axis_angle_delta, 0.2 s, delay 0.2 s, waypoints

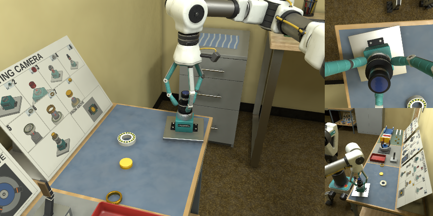R 448 -309 104, 0 0 -100, 57 82 0, 48, tips 0 -30 199, 25 15 199, -26 16 199. Base. Camera 319 485 582, 21 -82 -52, -97 -25 0

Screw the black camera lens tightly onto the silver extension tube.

position: 0.0 0.0 -0.1; rotation: 0.01 0.09 1.00 0.1; gripper: 5.3; thumb: 0.0 -0.3 0.1; index: 0.3 0.2 0.0; middle: -0.2 0.0 0.0
base: -0.1 0.0 0.0
